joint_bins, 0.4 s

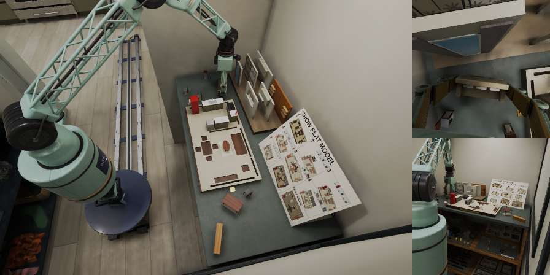R joints -19 56 79 0 44 40, 904 309 28, 0 0 -100, -35 -94 0, 146. Torso joints 176. Base. Camera 540 -605 949, 14 52 -84, 96 -28 -1

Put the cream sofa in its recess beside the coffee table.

128 128 128 128 128 128 173 128 128 128 128
